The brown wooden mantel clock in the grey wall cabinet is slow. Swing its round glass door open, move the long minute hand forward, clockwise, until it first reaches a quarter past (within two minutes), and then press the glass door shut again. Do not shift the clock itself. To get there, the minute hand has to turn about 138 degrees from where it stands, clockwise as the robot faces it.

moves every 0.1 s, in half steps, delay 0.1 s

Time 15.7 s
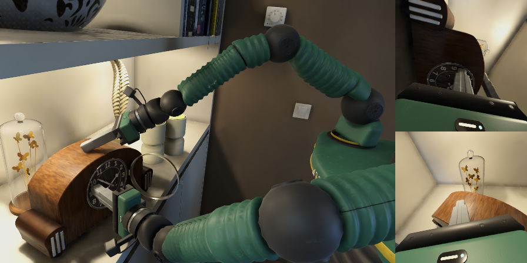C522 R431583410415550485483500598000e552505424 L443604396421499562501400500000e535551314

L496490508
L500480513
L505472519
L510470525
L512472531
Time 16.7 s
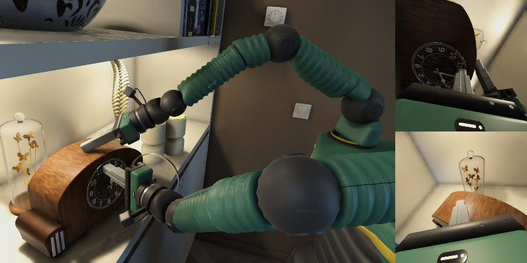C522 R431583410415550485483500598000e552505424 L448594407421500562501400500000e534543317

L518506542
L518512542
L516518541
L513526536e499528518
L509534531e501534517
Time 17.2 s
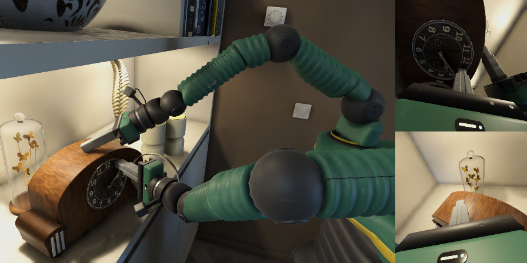C522 R431583410415550485483500598000e552505424 L453596417421500562501400500000e532545323

L507540525e502528519
L503536518
L500530510
L498520507
L498512501
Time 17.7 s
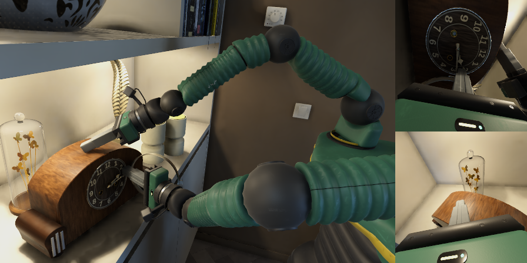C522 R431583410415550485483500598000e552506425 L456604422421499562501400500000e533553328

L506504495
L519496485
L532486473
L536478462
L531478465500502500500
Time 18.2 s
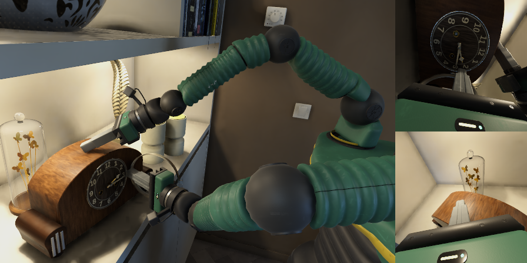C522 R431583410415550485483501598000e552506425 L461604419421500561501400500000e533551324

L520484477
L508492491
hold
hold
hold
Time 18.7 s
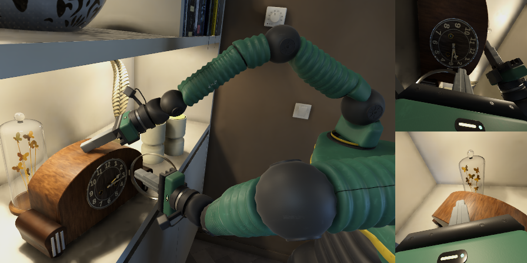C522 R431583410415550485483500598000e552506425 L467600413422500562501400500000e534546317

hold
L515504491
L540508479e506504472
L562518472e508512468
L580528473e509522470
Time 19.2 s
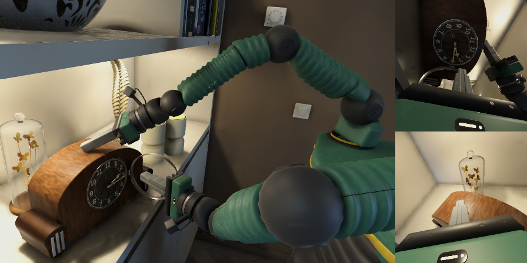C522 R431583410415550485483500598000e553506425 L473601410422500562501400500000e534546314

L589532484
L592532502
L588526528
L577520554
L556514568
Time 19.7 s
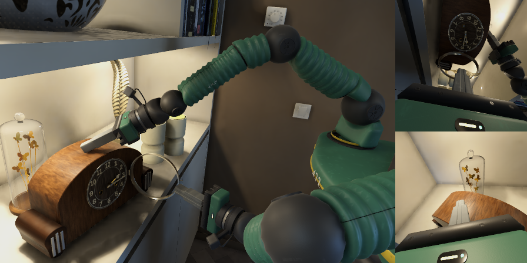C522 R431583410415550485483500598000e552506425 L498608410422500562501400500000e536554312

L531506572
L506504566
L486502557
L468502540
L459502519
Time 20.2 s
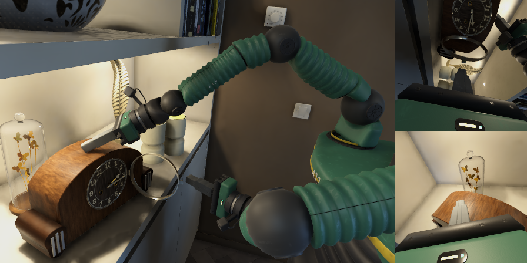C522 R431583410415550485483500598000e552506425 L503609426422499562501400500000e535562326

L463502485e500492477
L474502457
L476502440
L468500433
L456500428
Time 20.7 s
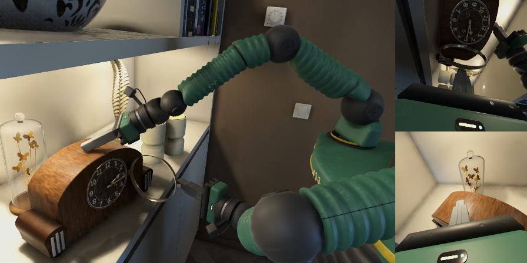C522 R431583410415550485483500598000e552506425 L496609417422499562501400500000e535559320

L444502425
L429502428500498500500
L417502435500496500500
L408502447499492498500
L401502458499488498500e503494490
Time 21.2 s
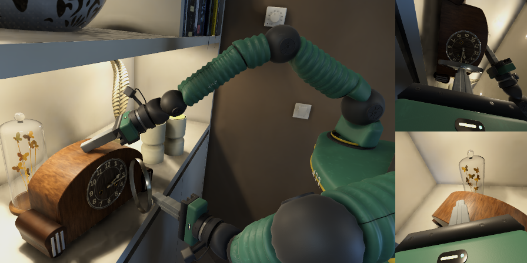C522 R431583410415550485483500598000e552506425 L479609397421499561501400500000e537551307

L399502467499486498500e500502500
L400502476499488498500e497508510
L409500490500488500500
L418502498500490500500
L435504507499492498500
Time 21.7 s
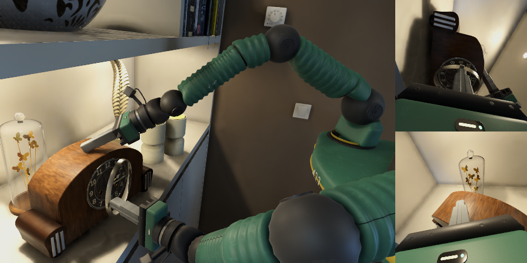C522 R431583410415550485483500598000e552505425 L455609389415499552501400500000e537551308

L449502512499494498500
L461502515499494498500
L468502515
L475504514
L480502510500498500500
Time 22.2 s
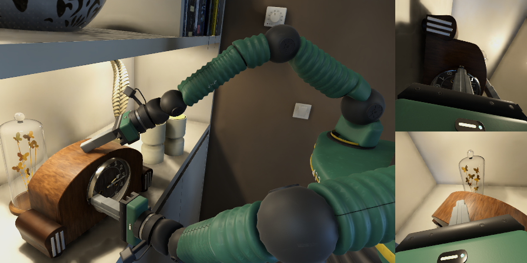C522 R431583410415550485483500598000e552505425 L444609391412500548501400500000e535553314

L488502507
hold
hold
R506528508 L503504500
R508510507501502489533 L516504495499500498540
R506488505 L531502488499502498540
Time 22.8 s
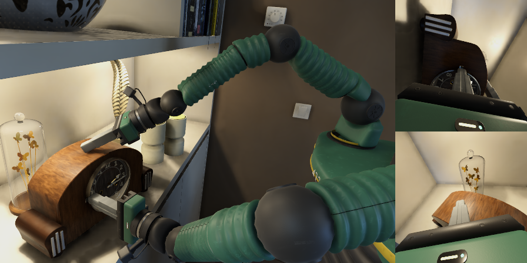C522 R431583410415551485483500599000e553505425 L443609391412499548501400500000e535554316

R513468500501500494540e515474503 L543500484500504500540
R537454499502498499540 L556496477501508502540
R570458502502500499540 L566494477501512502540
R593464506500500500540 L569492474501514502540
R607472511500500500540 L567496476500516500540
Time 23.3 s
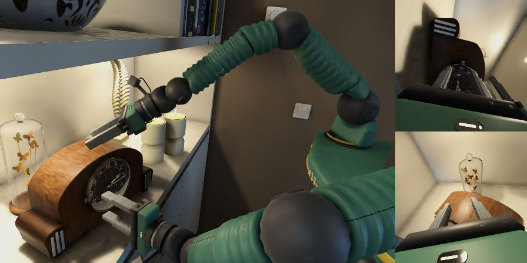C522 R438577411417554486483500599064e560495423 L454610387415500552500400500058e537550306

R609480514500500500532 L555498480500514500538
R605486515 L541500488500510500500
R587490514 L527500492500508500500
R561494511 L516498498500506500500
R533498507 L508498501
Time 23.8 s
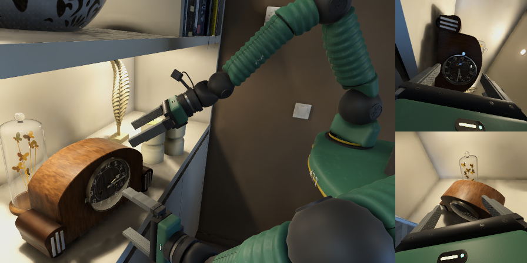C522 R464571414417554486483500599110e577479419 L467610382421500561500400500110e540546299

hold
R501498502
R501498502
hold
hold
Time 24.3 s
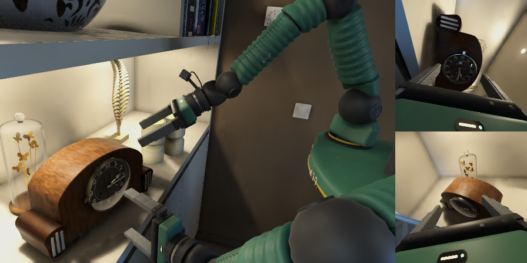C522 R468571415417554486483500599110e579477419 L468610382421500562500400500110e540546298

L506496501
L507494499
L509494498
hold
L504496502
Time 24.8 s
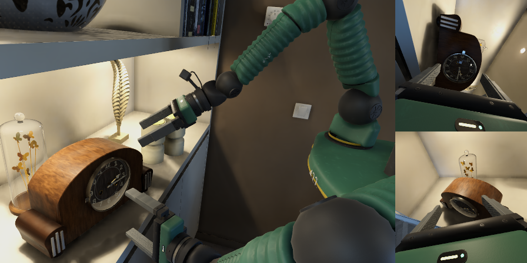C522 R468571415417554486483500599110e579477419 L469609381421500562500400500110e541545298

hold
hold
hold
hold
hold
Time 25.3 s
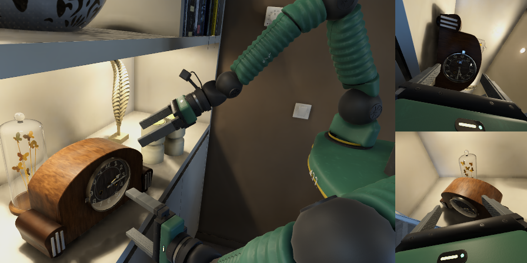C522 R468571415417554486483500599110e579477419 L469609381421500562500400500110e541545298

hold
hold
hold
hold
hold
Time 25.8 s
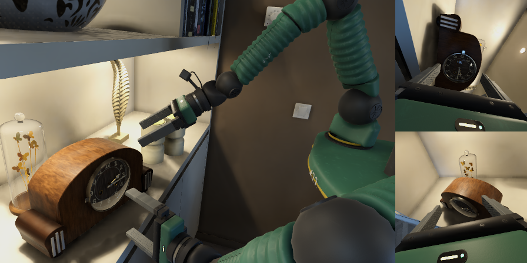C522 R468571415417554486483500599110e579477419 L469609381421500562500400500110e541545298

hold
hold
hold
hold
hold
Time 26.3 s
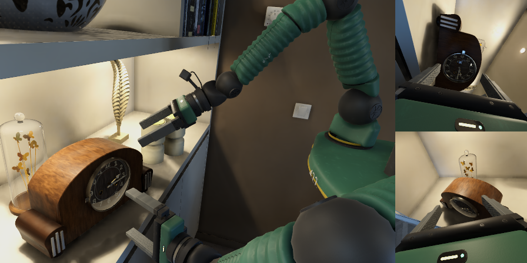C522 R468571415417554486483500599110e579477419 L469609381421500562500400500110e541545298

done
